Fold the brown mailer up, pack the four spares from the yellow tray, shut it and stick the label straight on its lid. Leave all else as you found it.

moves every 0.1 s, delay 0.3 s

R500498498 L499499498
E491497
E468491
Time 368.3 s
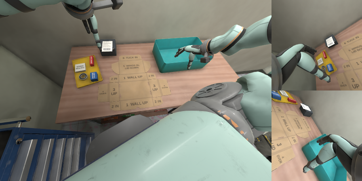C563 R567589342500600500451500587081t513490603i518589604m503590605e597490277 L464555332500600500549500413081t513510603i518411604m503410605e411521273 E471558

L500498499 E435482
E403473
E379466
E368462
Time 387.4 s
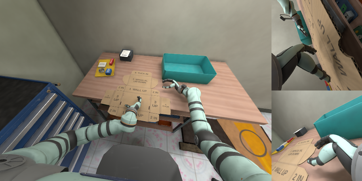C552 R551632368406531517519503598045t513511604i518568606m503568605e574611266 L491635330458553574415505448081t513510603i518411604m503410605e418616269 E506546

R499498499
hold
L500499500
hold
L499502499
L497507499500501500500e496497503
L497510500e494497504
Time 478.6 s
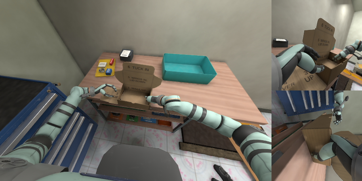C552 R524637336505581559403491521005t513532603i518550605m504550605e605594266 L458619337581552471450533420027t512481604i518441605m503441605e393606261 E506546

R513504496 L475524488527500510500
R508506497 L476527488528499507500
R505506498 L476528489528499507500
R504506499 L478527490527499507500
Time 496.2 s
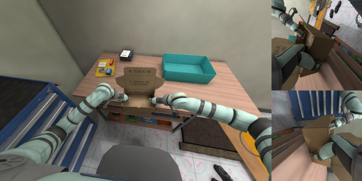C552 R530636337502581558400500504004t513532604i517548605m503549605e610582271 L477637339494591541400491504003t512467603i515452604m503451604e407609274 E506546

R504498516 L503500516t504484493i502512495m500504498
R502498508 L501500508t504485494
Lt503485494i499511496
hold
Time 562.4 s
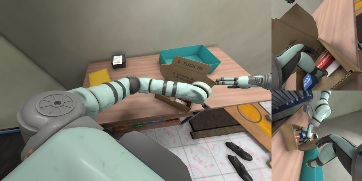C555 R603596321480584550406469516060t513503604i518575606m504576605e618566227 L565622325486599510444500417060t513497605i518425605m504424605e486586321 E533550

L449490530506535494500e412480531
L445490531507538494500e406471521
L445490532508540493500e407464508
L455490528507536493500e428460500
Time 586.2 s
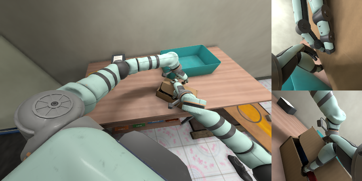C555 R548617332499591541499459591081t512491603i518592603m503590605e596597236 L566626352512597519414500552025t513480604i518442606m503442605e474574333 E533550

R500502502494500500500t499505501
R499502501493500500500i501492503
R499503501493500500500i501491503m501499501
R499504501493500500500i501491503
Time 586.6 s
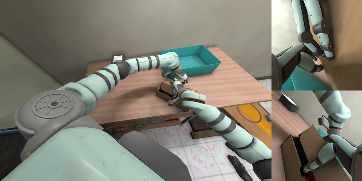C555 R548618333499594533499467594081t513490603i517594602m503591604e596594239 L566626352512597520414500552025t513480604i518442606m503442605e474574334 E533550

R499504501493499499500t498505500i501491503m501498501 Li500500499
R500503500495499499500i501492503
R500502500t497504500m499500500
R500501500497500500500t497502500
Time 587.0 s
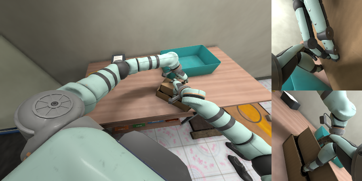C555 R548619333500596527499473596081t514491603i518590604m504590605e596593242 L566626352512597519414500552025t513480604i518442605m503442605e474574334 E533550

Rt497503501
R500502500t496503501i500492503
hold
Rt496504500m501500500 Li500500501
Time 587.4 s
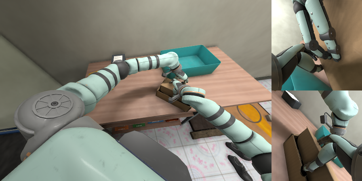C555 R548619333499597525499475597081t514491603i518589604m503590605e596592242 L566626352512597520414500552025t513480604i518442605m503442605e474574334 E533550

Rt495504500
hold
Rt495504501
hold
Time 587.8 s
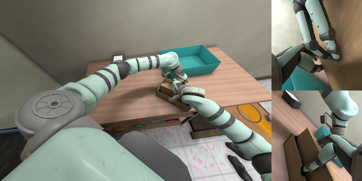C555 R548619333499597525499475597081t514491603i518589604m504590605e596592242 L566626352512597519414500552025t513480604i517442606m503442605e474574334 E533550

hold
Rt496504500 Li501501500
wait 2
Li501501499
hold
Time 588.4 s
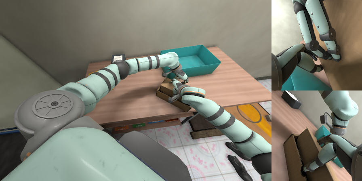C555 R548619333499597525499475597081t513492603i518589604m504590605e596592242 L566626352512597519414500552025t513480604i518442606m503442605e474574334 E533550

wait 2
R500502500495501500500
R499502499493502500500i501491503
R497503498492501499500
R497502497492501499500 Li500499500
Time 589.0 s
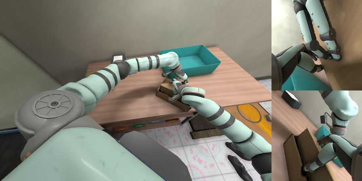C555 R548619333499597524500476597081t513492603i518590604m504590605e595592243 L566626352512597520414500552025t513480604i518442605m503442605e474574334 E533550

R498502497494500500500
Ri500492502 Li500499501
Rm500499500
hold
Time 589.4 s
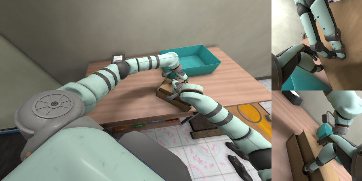C555 R547620332500599517502483599081t513492603i518589604m504590605e594591245 L566626352512597519414500552025t513480604i518442605m503442605e474574333 E533550

hold
Ri501494502
Li500501500
Rt497503500
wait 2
Li501501499
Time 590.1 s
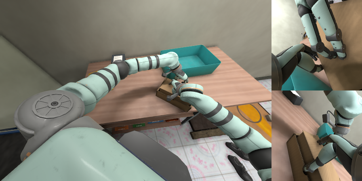C555 R547620332500599516502484599081t513492603i518589604m504590605e594591245 L566626352512597519415500552025t513480604i517442606m503442605e474574333 E533550

R499501498497500500500i501494502 Lt500504500i501497499m500496500
R497501496494500500500 Li501496499
R496502496493499500500 Lt500503500
R497501496493499500500m500498501 Li501496500
R497501497493499500500t498502500 L498492500
R498502498493499500500m500497501 L496482503i500498501
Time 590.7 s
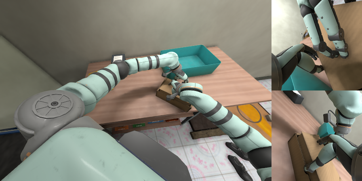C555 R546620331500599511502489599081t512493603i518588605m503591605e593590246 L566626352512597519415500552031t512483604i518439605m503438605e474574333 E533550

R498502498494499500500t499501500i500496501m500496501 L490475507501498500500i500500501
R499502499494499500500t500501500i500498501 L481474511502493499500i499502500e478484512
R499502499494500500500t501499501m501495501 L469478514504486498500
R498502499494500500500t502496501i500502499m501495501 L457483516506480497500
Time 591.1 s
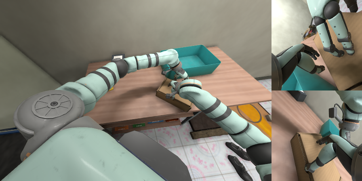C555 R546621330500600503502497600081t511494603i518584606m503592605e592589249 L563618354512597521413500549033t512483604i518437606m503438605e471571336 E533550

Ri500504499m501494501e499494506 L448487517507475496500
Rt501497500i500505498 L445487518507473496500
R501496498 L446487518508473496500
R504487498500499501500m502493502 L446488518508472496500
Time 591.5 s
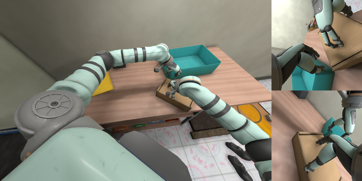C555 R546621330500600498502502600081t512491603i518585605m502592605e592587251 L546612361508594532403501523032t512483604i518438605m503438605e449564340 E533550

R514481498501497501500m501498500 L446488518508472496500
R527484497501493500500m500503499 L446488518508472495500
R541489495501490500500 L448491518508473493500
R553493493501488500500 L450496517508474491500
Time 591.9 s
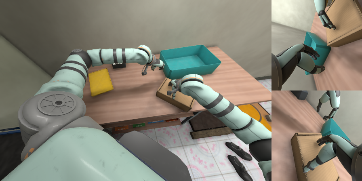C555 R549617330500600499500501600081t513489603i518589604m504585606e596584249 L521607370498589545402507482032t512483604i518438605m503438605e427560337 E533550

R558494492501486500500 L452501515508475487500
R558495492500486500500 L454506513508476484500
R549495493500488500500 L456509513508477483500
R536496495501491500500 L456511513509478482500
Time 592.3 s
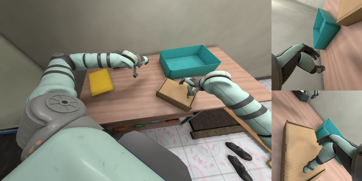C555 R570614328500600500481500598081t513490603i518589604m504589605e607580239 L498605378493585553419526447032t512483604i518438605m503438605e410561329 E533550

R522497497500494500500 L456511512509478482500
R508498498 L456511512508478482500
L457512513508478481500
R500499498 L458512512509478482500
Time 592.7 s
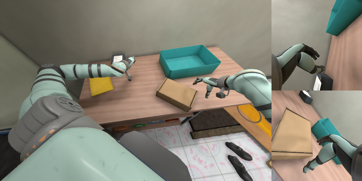C555 R587613326499600501467499594081t513489603i518589604m504589605e612577234 L479609384496579561451552430032t512483604i518438605m503438605e399568319 E533550

L461512512508480484500e498528482
L467512512506483486500e502523487
L477514514504487491500e507520493
L488516515502493496500
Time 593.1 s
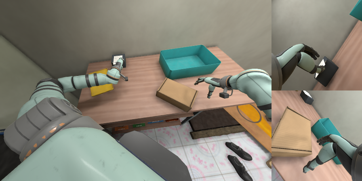C555 R588612326499600500467499594081t513489603i518589604m504589605e613576233 L461613390497572569490569428032t512483604i518438605m503438605e395579310 E533550

L495513512
R500499499
hold
hold
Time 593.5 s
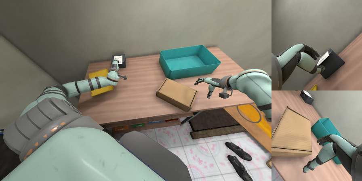C555 R588613326499600500467500594081t513489603i518589604m504589605e612577233 L455620397495570572504572430032t512483604i518438605m503438605e398585308 E533550

hold
L500499499
L500499501t500497500i500502500m500502500
L498499507t500495500i500504500m500505500
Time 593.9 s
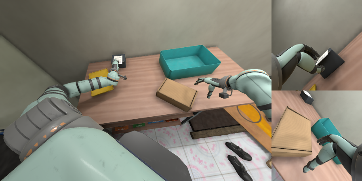C555 R587613326499600500467500594081t513489603i518589604m504589605e612577234 L455620397495570572504572430032t512483604i518438605m503438605e398585309 E533550

L497500513
L497501516501500500500t500496500i500504500m500505500
L499500515t500496500i500504500m500505500
L499499510t500496500i500504500m500505500
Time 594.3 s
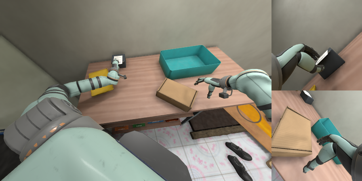C555 R587613326499600500467500594081t513489603i518589604m504589605e612577234 L454621401495570571504572430025t513479604i518442605m503442605e400585310 E533550

L500498506t500496500i500504500m500505500
L500497502t500496500i500504500m500505500
L500496499t500496500i500504500m500505500
Lt500496500i500504500m500505500
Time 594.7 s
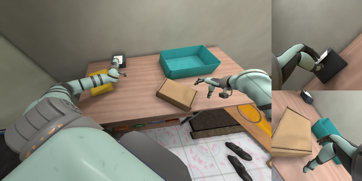C555 R587613326499600500467500594081t513489603i518589604m504589605e612577233 L453621406495569572504572431015t513475604i518446605m503448605e402585312 E533550

L500497499t500496500i500504500m500505500
Lt500496500i500504500m500505500
Lt500495500i500504500m501500500
Lt500499499i500505500m500500499
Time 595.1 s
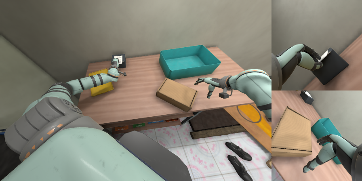C555 R587613326499600500467500594081t513489603i518589604m504589605e612577233 L453621406495569572504572431007t513471605i518451605m503453606e402585312 E533550

Li500505500
Lt500496499i500501499m500502499
Lt500491498i500502498m500503499
Rt500502501i500493502m500496501 L500497499t501490498
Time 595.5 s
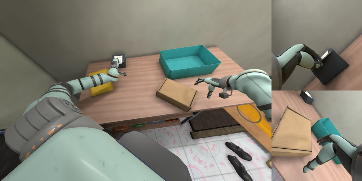C555 R588613326499600500467500594081t513489603i518589604m504589605e612577234 L453621407495569572504572431004t513471605i518455606m503453605e402585312 E533550

Rt500508501i500487501m500491500 L500491498
Rt500512501i500484501m500488500 L500483497t501494498m500504498e496490504
Rt500512501i500488500m500489500 L500472497t500497499i499503499
Ri500489500m500488500 L501462497
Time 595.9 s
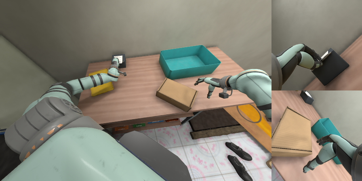C555 R587613326499600500467500594080t513491604i518582605m504585605e612577234 L453619406495569572504572431000t513466604i518454605m503454605e401585312 E533550

Rt500505499i500488500m500488500 L502456498i500503499
Rt500503498i500488500m500488500 L505457497500501499500m501501500e495479506
Rt500507499i500493500m500488500 L513466490502502499500e497485505
Rt500510500i500495500m499493500 L523476482503504499500
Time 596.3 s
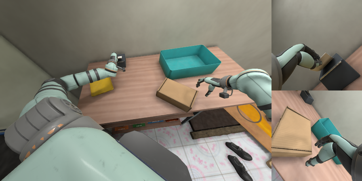C555 R587612326499600500467500594051t513504605i518566605m504570605e612576233 L454604406495569572504572431000t513465604i517455605m503456604e398577314 E533550

Rt500511500i500497500m499495500 L531487475503506498500
Rt500511500m500497500 L536495470504507498500
Rt500504499i499496499m500497499 L538499468505508498500e511519500
Rt501516496i499488497m500492498 L538499469505508498500e513518501
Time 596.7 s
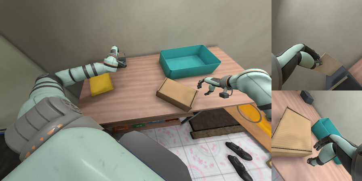C555 R587612326499600500467500594031t513515605i518558605m503559605e612576233 L465594397502567575501575433000t513466604i518455604m504455605e397574314 E533550

Rt500503500i499500500m500499500 L538499469504508498500e515521501
Rt501510498i500496499m500497499 L538500469504508498500e517522501
Rt499496502i501506502m500503501 L538500469504507498500m500502499e519521501
Ri501504501 L537500469504507498500e521520501
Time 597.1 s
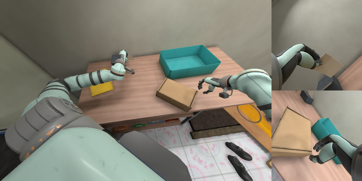C555 R587612326499600500467500594015t513525603i517552604m503554604e612576233 L482594384513561578496579439000t513466604i518455604m504455605e403583314 E533550

L537499469504508498500e521519501
Ri500502500 L537500469504508498500e523518501
L538499469504508498500e525517501
L538499469505508498500e526516500
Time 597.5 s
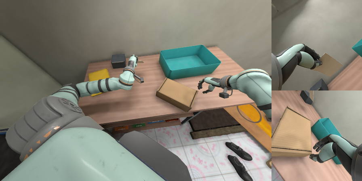C555 R587612326499600500467500594021t513523605i518556605m503556605e612576233 L497594372522556580492582444000t513466604i518455604m504456605e411593314 E533550

L537500469505508498500e527515500
L537500470504508498500e528514500
L537500470504508498500e529512500
L537500469504508498500e530510499
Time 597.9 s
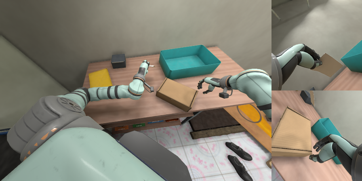C555 R587613326499600500467500594022t512522605i518557605m503556605e612576234 L515594358533550580489586451000t513466604i518455604m504456605e423601314 E533550

L537500469504508498500e530509499
L536499470504508498500e531508499
L533499473503507498500e528506498
L530499476503506498500e526504498
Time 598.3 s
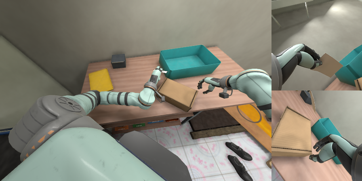C555 R587613326499600500467500594022t512522605i518557605m503556605e612576234 L534595343544543579486590459000t513466604i518455604m504456605e436606313 E533550

L525499479503506498500e522502498
L521500482502505499500e518502499
L520499483502505499500e518501499
L518499484502504499500e516500498
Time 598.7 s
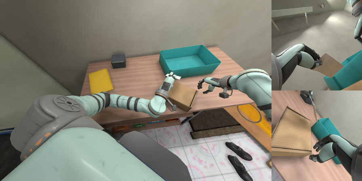C555 R587613326499600500467500594022t512522605i518557605m503556605e612576234 L546595334551538577485592464000t513466604i518455604m504456605e448609312 E533550

L510499490
L502499497500501500500
L499499499
hold
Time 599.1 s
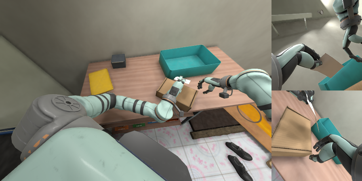C555 R587613326499600500467499594022t512522605i518557605m503556605e612576234 L554595328556536575485593467000t513466604i518455604m504456605e455609311 E533550

hold
hold
R499498500 L499498500
L498498501
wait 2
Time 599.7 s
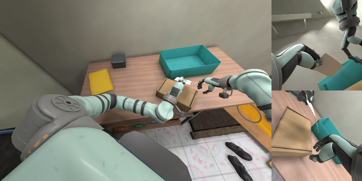C555 R587613326499600500467499594022t512522605i518557605m503556605e612576234 L554595328556536575484593467000t513466604i518455604m504456605e454609311 E533550

hold
L499509497502500502500
L499519496503500504500
L499523495504500505500
R497499500 L499523495504500505500
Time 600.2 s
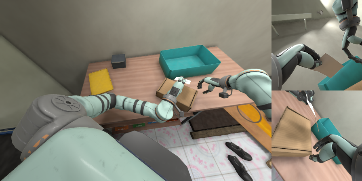C555 R587613326499600500467499594022t512522605i518557605m503556605e612576234 L553597328556536575483593468000t513466604i518455604m504456605e454609311 E533550

R490500505 L499519497502500503500e500502499
R482502510 L498515498501500502500e500501499
R476503513 L496514496e499503496
R473503515 L495515494e498504494
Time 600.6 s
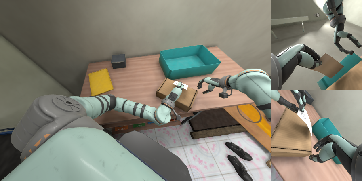C555 R586613327499600500467499594022t512522605i518557605m503556605e611577235 L553606326553535577477593473000t513466604i518455604m504456605e453611309 E533550

R472503515 L495516493e498505493
R472503515 L496514494e499504494
R472504515 L497508497
R474504515 L499502499
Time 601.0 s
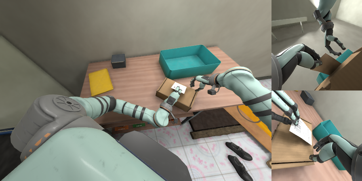C555 R576615333499600500467500594022t512522605i518557605m503556605e605578243 L552613325553535577476593473000t513466604i518455604m504456605e452612307 E533550

R481506511
R488508505
R494509501
R499508499
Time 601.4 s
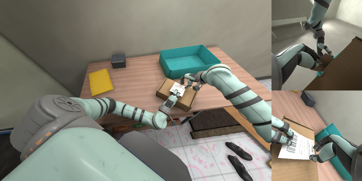C555 R565617340499600500467500594022t512522605i518557605m503556605e599579250 L551617324553536577476593473000t513466604i518455604m504456605e452613306 E533550

R500504499
hold
hold
Lt500499500i500501500
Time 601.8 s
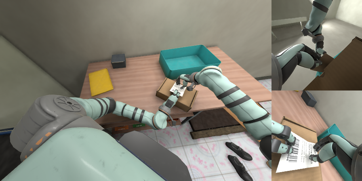C555 R563621341499600500467499594022t512522605i518557605m503556605e597581251 L551617324553536577476593473000t513466604i518456604m504456605e452613306 E533550

Rt500501499 Lt500501500i500499500m500500501
Lm500499500
Lt500502500i500498500m500498500
Rm500501501 Lt500502500i500497500m500497500
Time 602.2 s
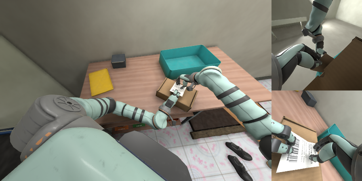C555 R563621341499600500467499594022t512521605i518556605m503556605e597581251 L551617324553536577476593473000t513466604i518456605m504456605e452613306 E533550

Rm500502501 Lt500503500i500497500m500496500
R500502498500500499500 Lt500509500i500492500m500491500
Rm501502501 Lt500510500i500493501
Lt500510500i500494501
